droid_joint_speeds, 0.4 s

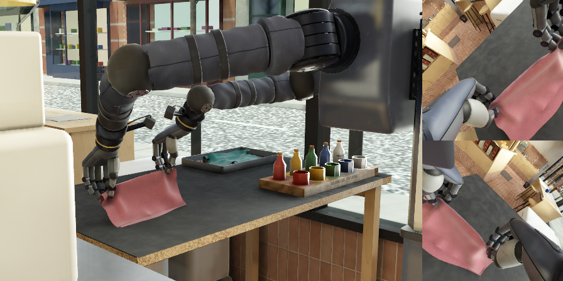R joints 70 -6 -89 69 35 -71 72, 573 157 100, 0 0 -100, 98 18 0, 0, tips 15 43 122, 21 56 124, 4 59 125, -13 55 121, -28 56 109. L joints 74 58 -98 87 68 -42 31, 584 332 65, -13 0 -99, -98 16 13, 0, tips 16 -43 122, 20 -58 125, 4 -56 124, -12 -53 122, -27 -55 109. Torso joints 790. Base. Camera -577 1108 430, 71 -69 -17, -70 -72 0

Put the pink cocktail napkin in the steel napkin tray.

[0.00, 0.00, 0.00, 0.00, 0.00, 0.00, 0.00, 1.00, 0.000, 0.000, 0.000, 0.000, 0.000, 0.000, 0.000, 0.000, 0.000, 0.000, 0.000, 0.000, 0.000, 0.000, 0.000, 0.02, 0.17, 0.04, 0.24, -0.18, 0.02, 0.15, 1.00, 0.000, 0.000, 0.000, 0.000, 0.000, 0.000, 0.000, 0.000, 0.000, 0.000, 0.000, 0.000, 0.000, 0.000, 0.000, 0.000, 0.000, 0.000, 0.000]
